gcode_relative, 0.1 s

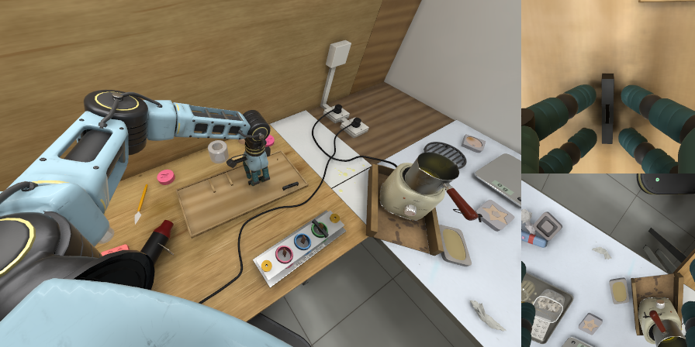R 271 -411 470, 0 0 -100, 0 100 0, 112, tips 19 -66 131, 19 66 131, -19 66 131, -19 -66 131. L 522 245 32, 0 0 -100, 62 78 0, 17, tips 19 17 131, 19 -16 131, -19 -16 131, -19 16 132. Base. Head 26 51. Camera 121 32 625, 56 27 -78, 44 -90 0

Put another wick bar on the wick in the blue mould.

G4 P0
